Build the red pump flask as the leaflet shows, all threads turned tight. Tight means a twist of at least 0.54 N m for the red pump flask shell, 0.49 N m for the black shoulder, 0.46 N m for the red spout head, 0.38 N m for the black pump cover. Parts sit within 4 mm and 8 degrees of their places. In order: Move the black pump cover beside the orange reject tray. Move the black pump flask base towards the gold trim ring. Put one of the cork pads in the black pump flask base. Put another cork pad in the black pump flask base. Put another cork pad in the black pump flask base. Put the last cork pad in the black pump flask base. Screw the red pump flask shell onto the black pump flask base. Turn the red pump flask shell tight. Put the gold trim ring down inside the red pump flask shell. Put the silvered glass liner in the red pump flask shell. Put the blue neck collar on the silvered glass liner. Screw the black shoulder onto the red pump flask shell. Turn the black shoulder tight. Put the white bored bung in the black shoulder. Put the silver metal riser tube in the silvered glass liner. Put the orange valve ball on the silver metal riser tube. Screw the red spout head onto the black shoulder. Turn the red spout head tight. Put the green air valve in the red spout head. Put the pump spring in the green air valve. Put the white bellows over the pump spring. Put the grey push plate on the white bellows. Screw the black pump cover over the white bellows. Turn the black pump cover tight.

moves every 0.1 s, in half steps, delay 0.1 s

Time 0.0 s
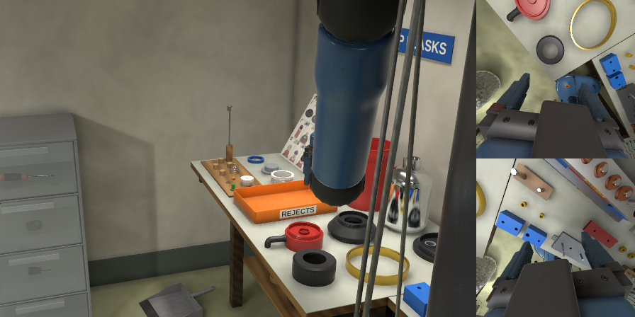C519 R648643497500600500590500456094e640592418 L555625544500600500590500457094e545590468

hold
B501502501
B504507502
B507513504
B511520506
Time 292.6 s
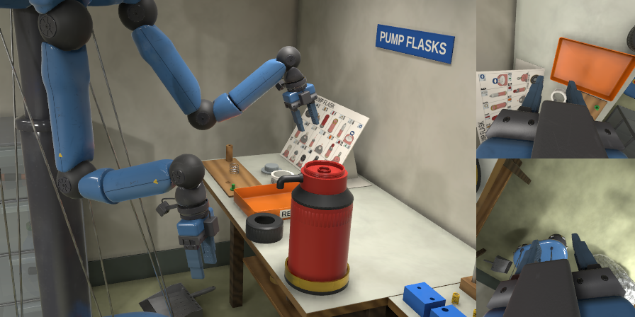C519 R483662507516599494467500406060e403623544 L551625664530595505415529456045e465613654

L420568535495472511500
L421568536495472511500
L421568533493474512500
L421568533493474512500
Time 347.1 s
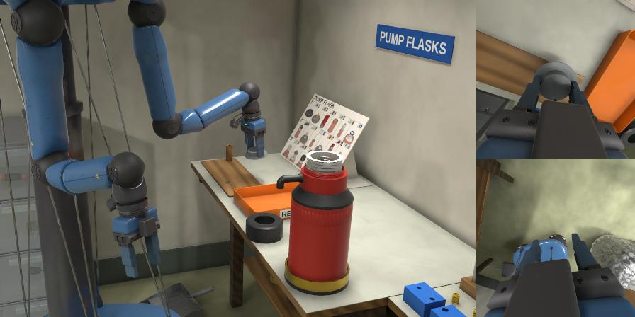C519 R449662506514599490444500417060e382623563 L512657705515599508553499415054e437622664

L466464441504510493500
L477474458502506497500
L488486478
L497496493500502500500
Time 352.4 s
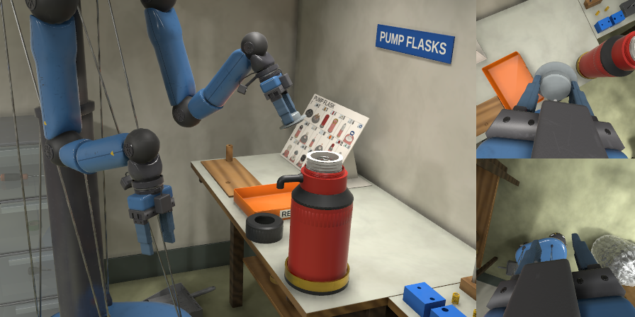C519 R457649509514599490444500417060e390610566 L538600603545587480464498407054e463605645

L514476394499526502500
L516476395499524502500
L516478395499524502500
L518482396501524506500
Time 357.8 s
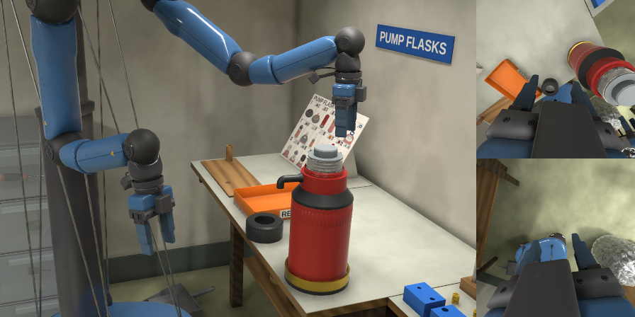C519 R457649509514599490444500417060e390610566 L565607586506600496454499411063e499574625

L441566562495496490500
L440568559496496491500
L441568558496498491500
L439570554496498491500
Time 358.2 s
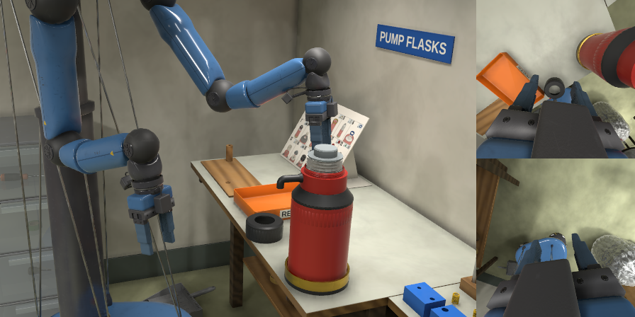C519 R457649509514599490444500417060e390610566 L554620598513599493456500410059e482594637

L434574542497500493500
L431580528499504497500
L427582511502510504500
L427584497507516511496
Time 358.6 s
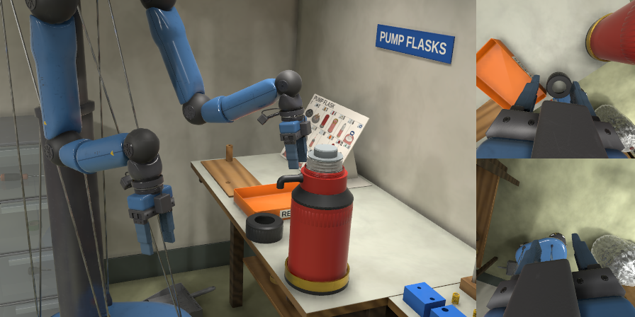C519 R457649509514599490444500417060e390610566 L537640604514599492451500413059e464605647

L427584485509518512500
L427584481509518512495
L428584479507516511500
L431578479507516511500
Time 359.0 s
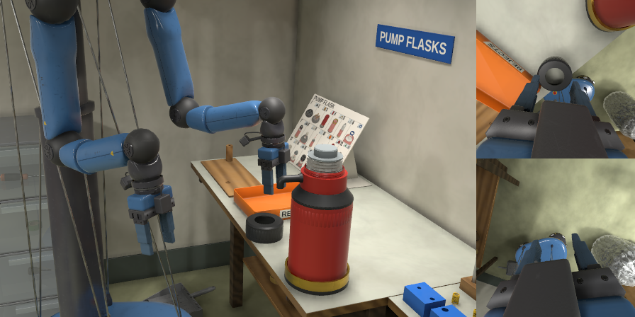C519 R457650509514599490444500417060e390610566 L521659600504600498440501420054e455608649

L442564483505514510500
L461544487503510507500
L480522495
L494506499
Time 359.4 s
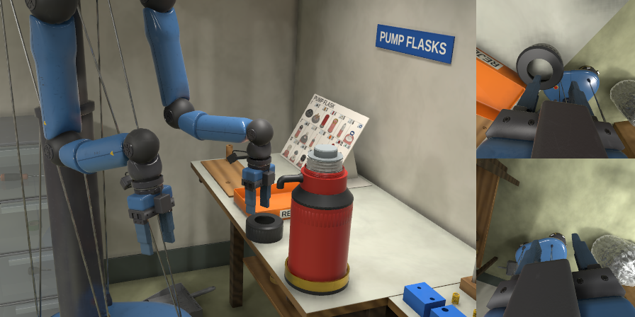C519 R457649509514599490444500417060e390610566 L514667598500600500436500423054e452608649

hold
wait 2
L500502500
L498520499
L498538499
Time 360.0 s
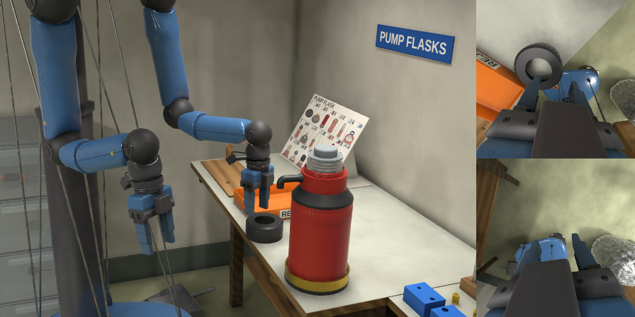C519 R457649509514599490444500417060e390610566 L513669598500600500436500423054e452608649

L499546497
L501546498
L500542500
L500534500500500500500
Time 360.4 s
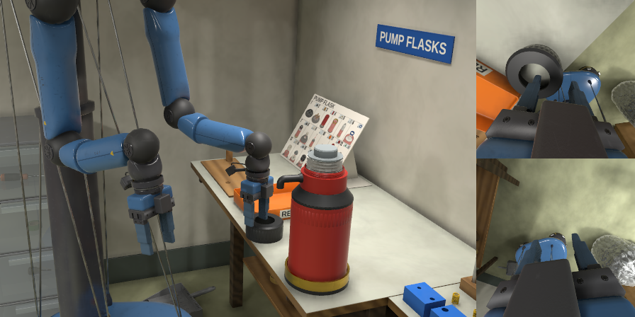C519 R457649509514599490444500417060e390610566 L513679597500600500436500423054e453608649

L500520500
hold
hold
L500498500500500500460
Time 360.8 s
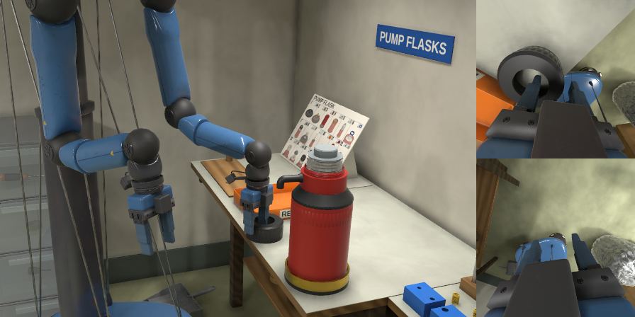C519 R457649509514599490444500417060e390610566 L513681597500600500436500423054e453608648

L500498500500500500460
L500500500500500500460
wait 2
L500498500500500500460
L500498500500500500471
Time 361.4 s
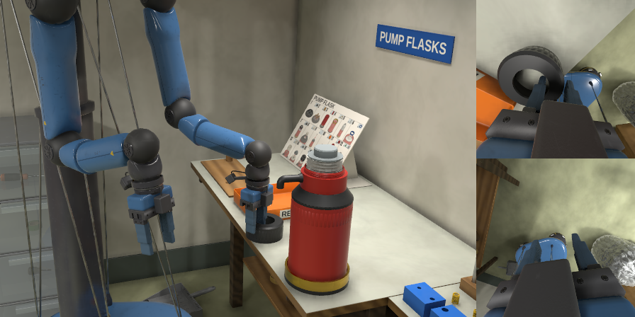C519 R457649509514599490444500417060e390610566 L513681597500600500436500423028e453608648

hold
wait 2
L501478498
L504458493
L521460473
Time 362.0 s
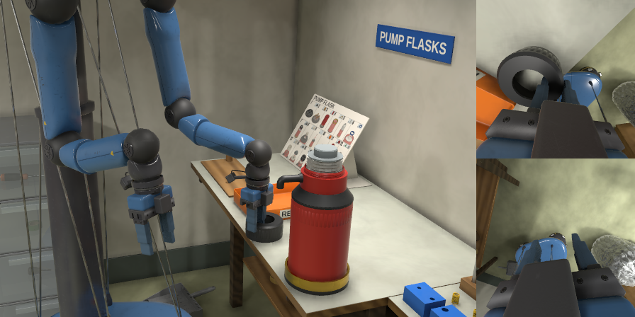C519 R457649509514599490444500417060e390610566 L514678597500600500436500423027e453608648

L540472450
L546488441
L541506445500502500500
L524524468
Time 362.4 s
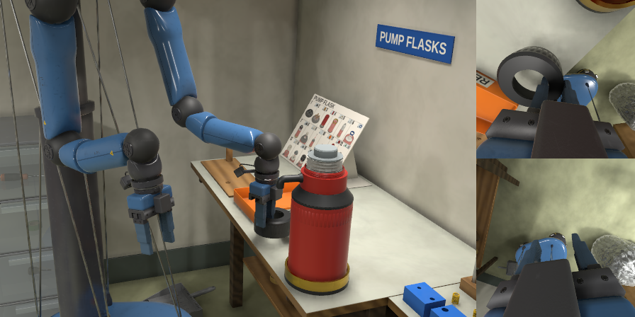C519 R457649509514599490444500417060e390610566 L522674587499600500436500424027e464603638

L508532491
L499522502
hold
L499500502
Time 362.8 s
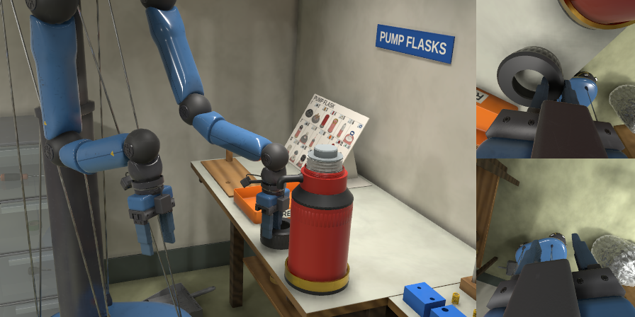C519 R457649509514599490444500417060e390610566 L524679584500600500435500424027e466602636

hold
hold
L500502500
L500504500
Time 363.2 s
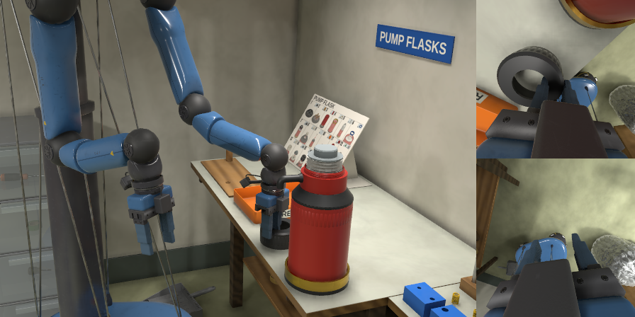C519 R457650509514599490444500417060e390610566 L524679584500600500435500424027e466602636

L500506500
L500508500
L500510500
L500508500
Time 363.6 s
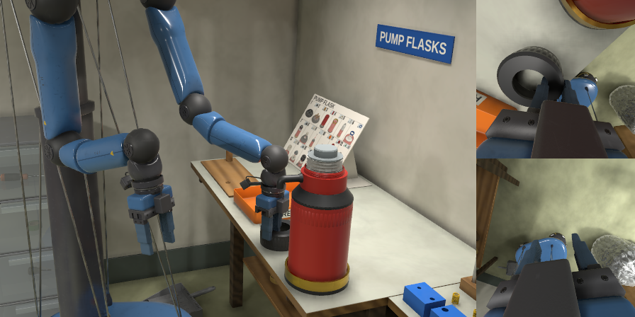C519 R457649509514599490444500417060e390610566 L524681584500600500435500424027e467601636

L500504500
hold
hold
L500502500500500500516
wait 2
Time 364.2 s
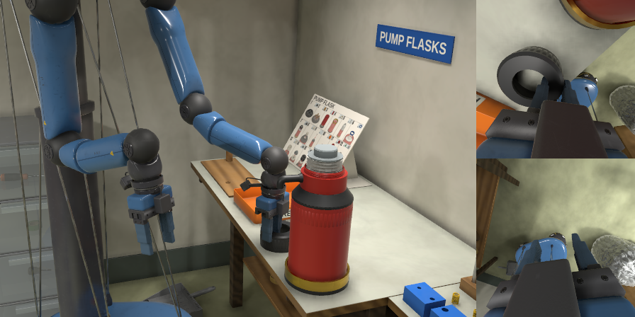C519 R457649509514599490444500417060e390610566 L524681584500600500435500424027e467601635

hold
hold
hold
R510502511499492497500 L500488500
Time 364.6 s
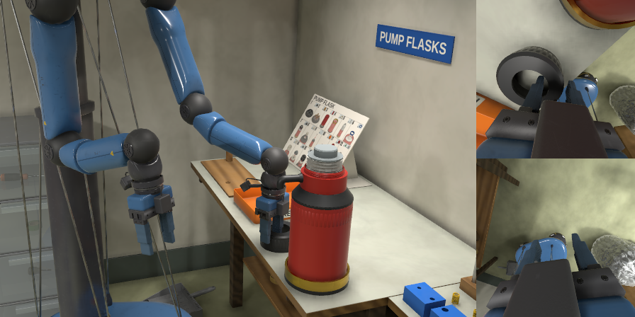C519 R457650509514599490444500417060e390610566 L524682584500600500435500424043e467601635

R528510527500478496500 L500466500
R546518547499464494500 L503452507498506499500
R563522562499452490500 L509452515493520496500
R571526572498444487500 L520464529488540493504
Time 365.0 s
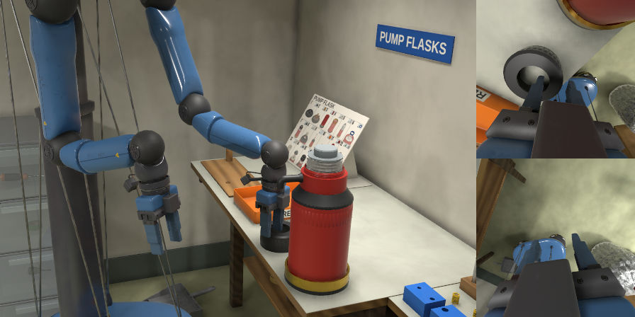C519 R466653518521598494466501406060e389610566 L525673585501600497430499428043e464603639

R573526576498440487500 L529484541481562488500
R573526576498440487500 L534496547475574487507
R573526576500442488500 L533498549473578486500
R573526576498442487497 L533498549472578488500
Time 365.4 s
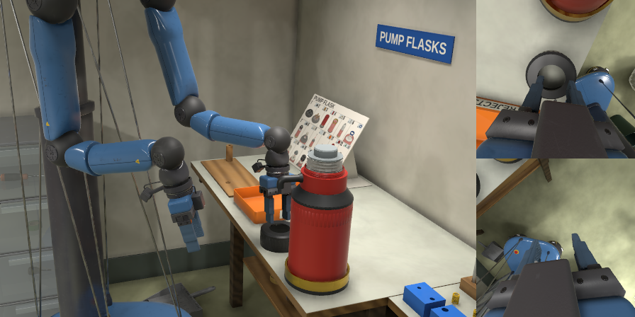C519 R482659535529595504510501401060e392610564 L532670595504598479404498473050e461606648

R574526574495444485497 L531502549473578495500
R574526574493446481500 L529504544472576488504
R574526574491448480500 L528508538468570471500
R574526574491450480500 L523512531470560465500
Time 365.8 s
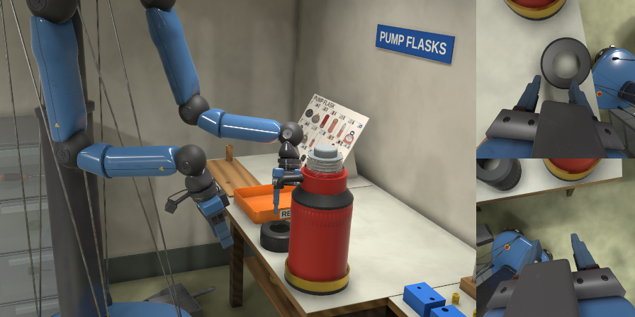C519 R496664549536592512545494411057e399610563 L538671604497592460403506522054e464606654

R574524574492450479500 L518512525475548468500
R572524573490452478500 L513506517483532478500
R572524573490452478500 L505502508493516489500
R563522565491456480500
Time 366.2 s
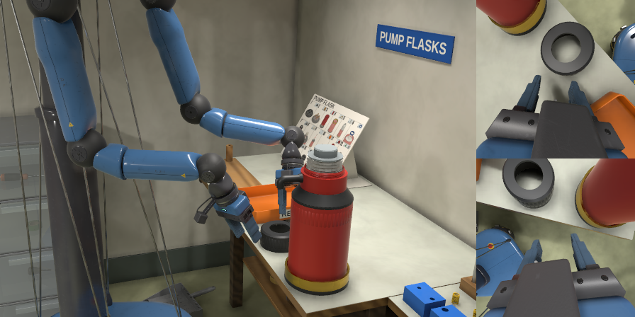C519 R512670565544588520572479434057e409609563 L541673609500584446417530547054e465606656

R549516549493466484500 L499500497500500500500
R530508531496478491500 L500500500
R513502513
hold
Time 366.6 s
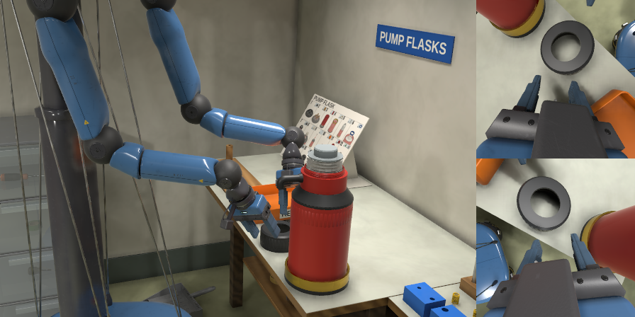C519 R521673575547584527582470452057e416607563 L541673609500584446418531548054e465606656

R500498500501500498500
hold
hold
hold
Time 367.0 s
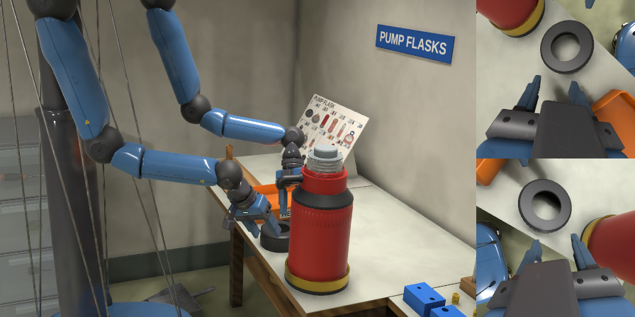C519 R521673575547584527582469452057e416607563 L541673609500584446418531548054e465606656

hold
R501500498
hold
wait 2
R501518506 L498518499
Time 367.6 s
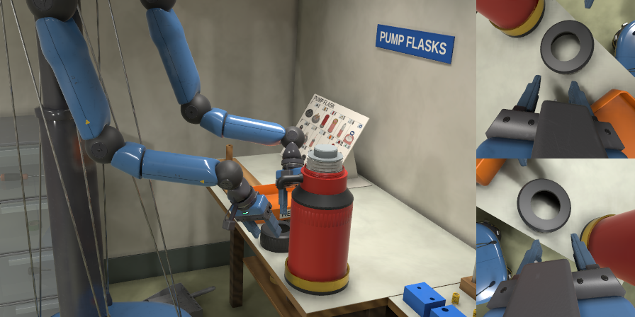C519 R522673575547584527582469452057e416607563 L541673609500584446418531548054e465606656

R504536509 L498536496
R505540510 L496540495
R505536510 L495536492
R504528512 L495528490
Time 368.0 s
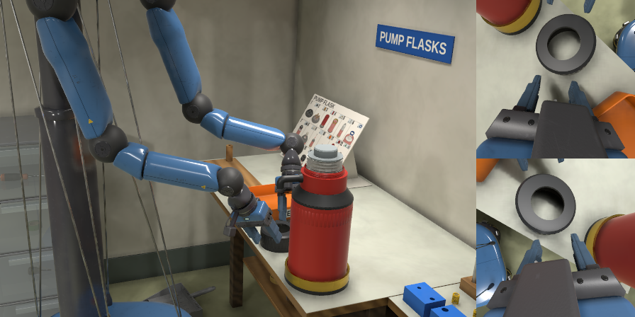C519 R523681577547584527582469452057e420606564 L540681608500584446418531548054e467605656

R504518512 L493518489
R506508513 L490508489
R507502511 L492504490
R507500511 L493500489
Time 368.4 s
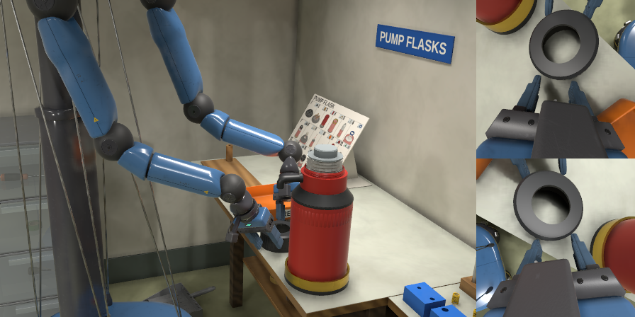C519 R524684579547584527582469452057e422605564 L539684606500584446418531548055e467605655

R508500514 L490500486
R508500514
L490502486
hold
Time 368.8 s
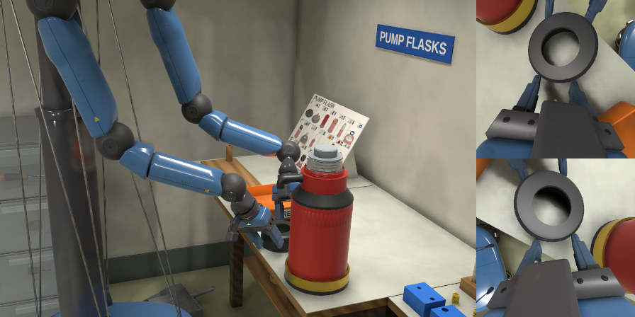C519 R524684579547584526582469451058e422605565 L539684605502585447417531547055e466605655

hold
R508484514 L490486486
R508468514 L490470486
R508454514 L490458486
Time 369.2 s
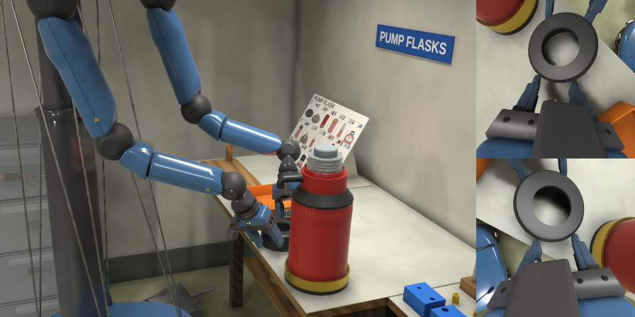C519 R524681579547585525582469451058e421605565 L539681605502585447417531547055e464606655

R506446513 L488452488
R508430514 L490438486
R508416514 L491424488
R508406514 L491412488
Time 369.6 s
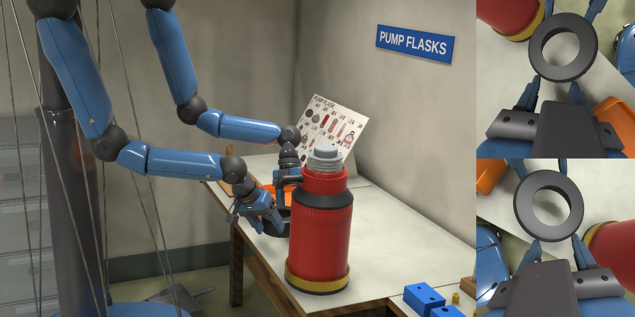C519 R524668579547585525582469451058e417607565 L539667605502585447417531547055e461607656

R508402514 L490408486
R509400512 L490404486
R510400511 L492404486
R515400507 L498406480
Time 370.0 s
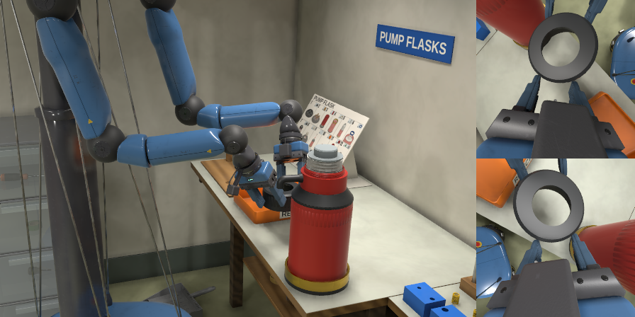C519 R524645579547585525582469451058e417607565 L539644605502585447417531546055e461607656

R520400503 L504408474
R526402495 L510408469
R532406489 L514410462
R537410483 L518414455
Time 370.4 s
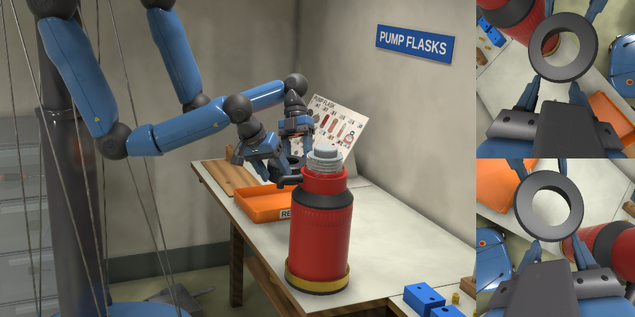C519 R529625574547585525582469451058e425604564 L544624601502585447417531546055e469604653

R539412479 L522418453
R541412479 L523418451
R541414479 L525418452
R541414479 L524418449
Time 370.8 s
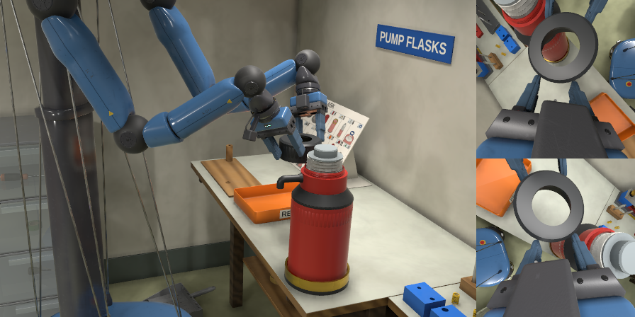C519 R536609568547585525582469451058e438597560 L551609594502585447417531546056e482597647

R541416476 L524420449
R540422466 L522424438
R536432454 L518436424
R527454437 L512458409
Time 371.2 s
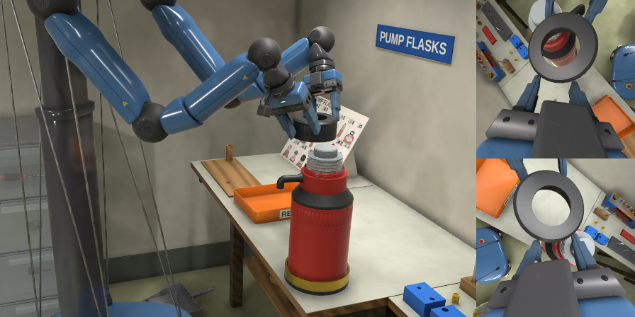C519 R543592555547585525582469451058e450588554 L558592582502585447417531546056e494586640

R520478425 L502482398
R513496426 L495498398
R510504434 L492506406
R508504453 L491506424
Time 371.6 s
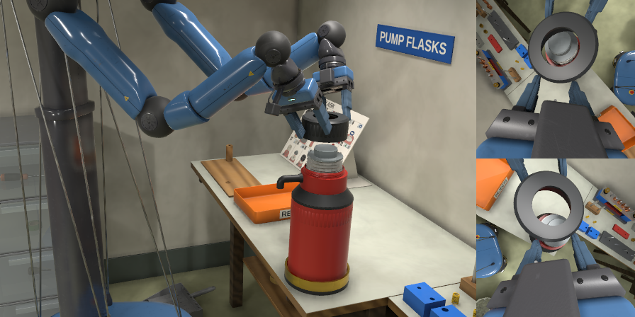C519 R545591539547585526582470452058e453583545 L560592565502585447417531546056e497580630

R506504471 L490504444
R507502493 L488502467
L488500481
hold
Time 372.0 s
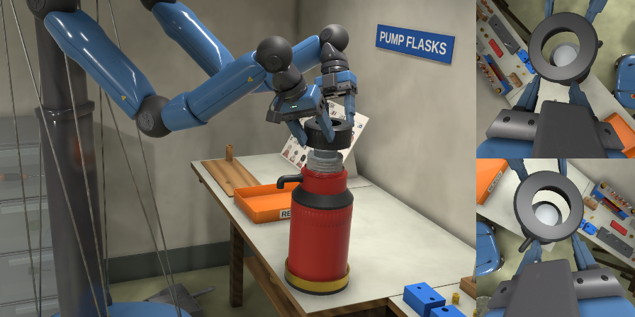C519 R545592533547585526582470451058e453582542 L560592559502585447417531546056e497578627

hold
hold
hold
R505500515 L487502487
R504504517 L487506490
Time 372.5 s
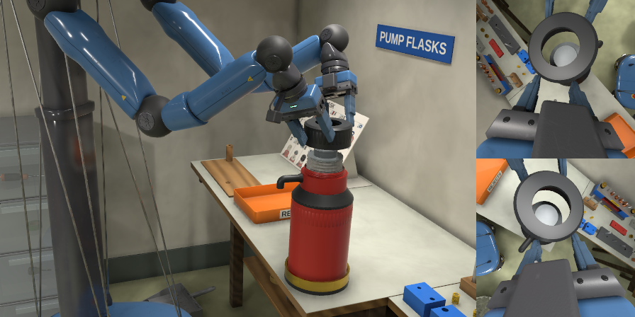C519 R545592533547585525582469451058e452583542 L560592559502585447417531546056e497578627

R504506517 L487508490
R507506516 L488510488
R505508515 L488512488
R505510515 L487512487
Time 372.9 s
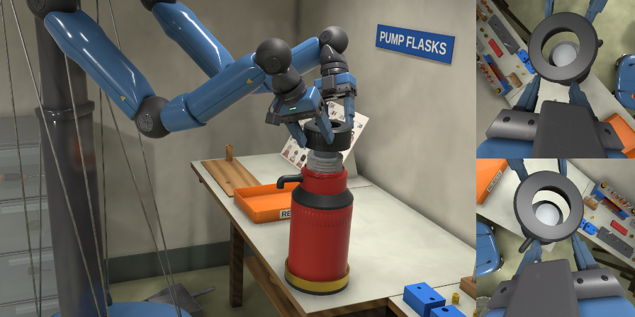C519 R545594534547585525582469451058e452583543 L560594560502585447417531546056e496579628

R505510515 L487512487
R505508515 L487510487
R505508515 L488510488
R508508514 L488510488
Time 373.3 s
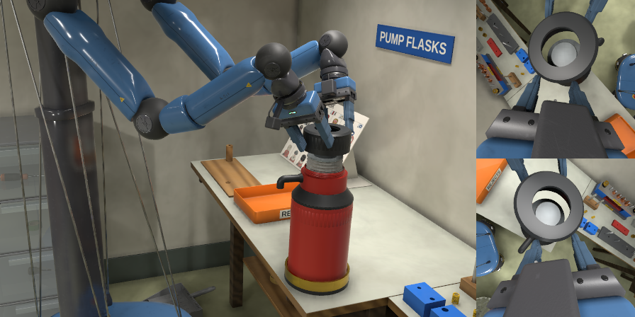C519 R545597534547585525582469451058e451584543 L560597560502585447417531546056e496580628

R508510514 L488510488
R506510513 L488510485
R505508515 L488512485
R505508515 L487512487
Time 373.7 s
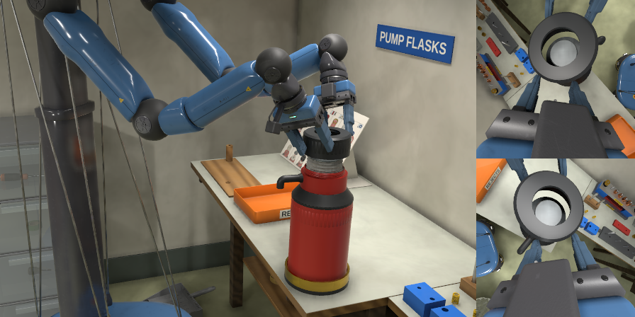C519 R545599533547585525582469451058e450585543 L560599560502585447417531546056e495580628

R505508515 L488510488
R505508515 L488510488
R505510515 L488510488
R505510515 L488512488
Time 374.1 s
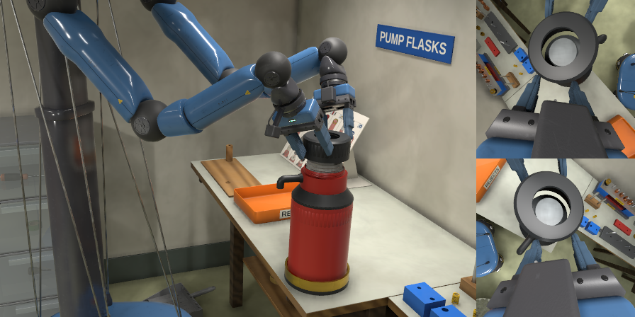C519 R545601534547585525582469451058e449586544 L560601560502585447417531546056e495581628

R506508513 L488512488
R506508513 L488510488
R505508515 L487510487
R505510515 L487510487
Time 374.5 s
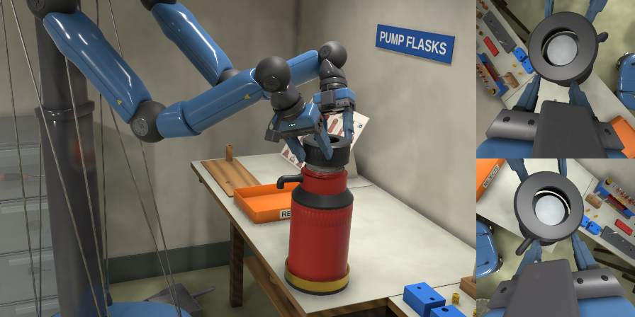C519 R545603534547585525582469451058e449586544 L560604560502585447417531546056e494582629

R508508514 L488510488
R508508514 L488510488
R505508515 L488510488
R505508515 L487512487
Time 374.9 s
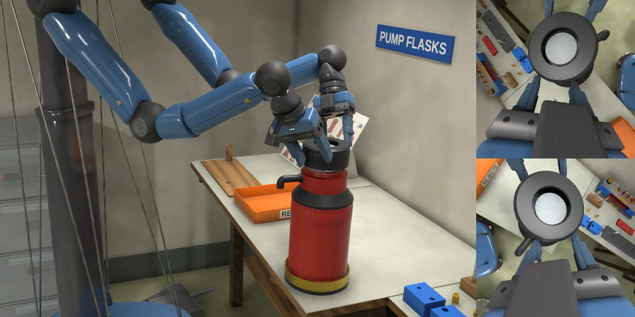C519 R545606534547585525582469452058e448587544 L560605560502585447417531546056e493582629

R505508515 L487512487
R505510515 L488510488
R506510513 L488510488
R506508513 L490510486
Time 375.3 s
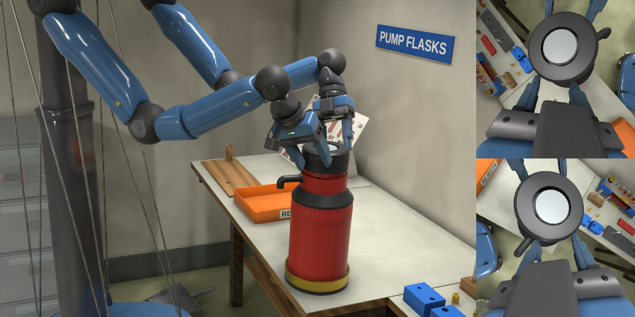C519 R545608534547585525582469451058e447588544 L560608560502585447417531546056e493583629

hold
L488502488
hold
hold
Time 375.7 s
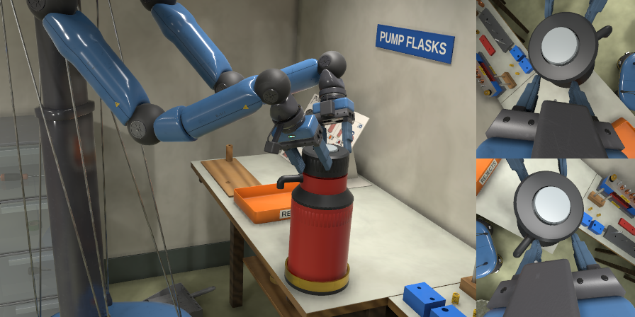C519 R545609533547585525582470451058e447588544 L560609560502585447417531546056e493583629

R507496516
R506496513 L489500491
R501496506503496495500 L495500497496508502500
R495496497503494495500 L500498507
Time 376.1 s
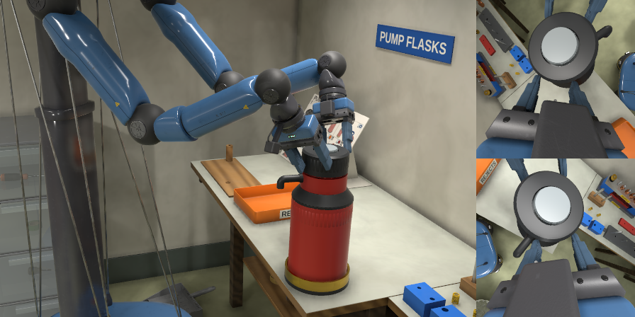C519 R545609533547585526582469452058e447588544 L560609560501584446417531547055e493583630

R488492485 L506496518496506502500
R485490479 L510492525
R490494486
hold
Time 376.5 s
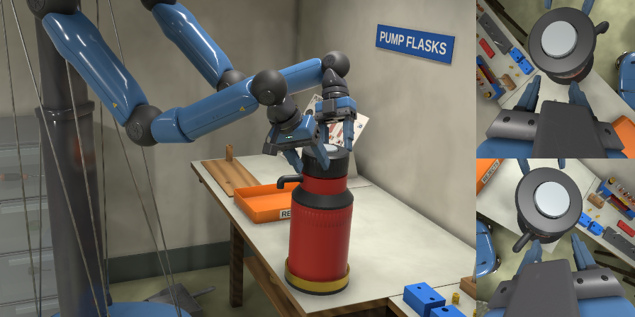C519 R543608530548583528583468453057e446588542 L561608563498583445418531549054e495582632

L500500500
hold
R500492500 L501492503
R500472500 L499470506
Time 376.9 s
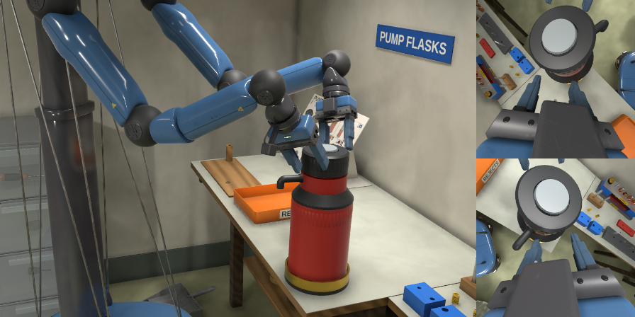C519 R543607530548583528583468453057e446588542 L562608563498583445418531549054e495582632

R505454503499492502500 L492462516502492501500
R516450508490470508500 L479492546506472509500
R528454512482448517503 L466528573511456516500
R535458515477436521500 L462546585512450519500
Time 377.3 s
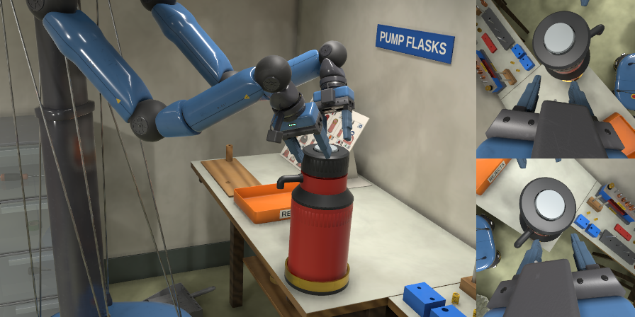C519 R545599531540587530590470468057e457577540 L558605570502585448411526538054e490588635

R536466518474432519505 L461552586512448519500
R532480524469428512500 L460554588512448519500
R522492530465426504500 L458552591512448519500
R511504532467424501500 L453552591512448519500
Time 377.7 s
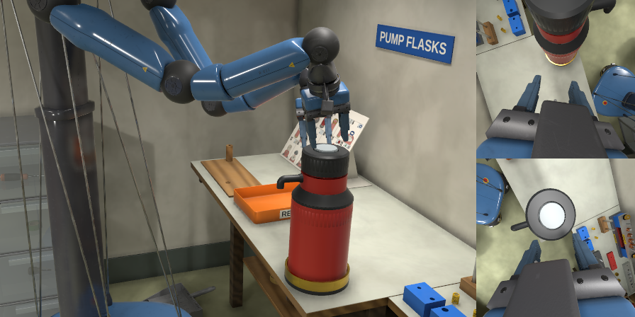C519 R553593537512597522593482531062e471556544 L549617592509591459400509497054e477599645

R502514534472424499505 L454552589512446519500
R496522533476422501500 L457552589511444516500
R494524532477424502500 L459554590510442514500
R494520529482436503500 L459552590510442511500
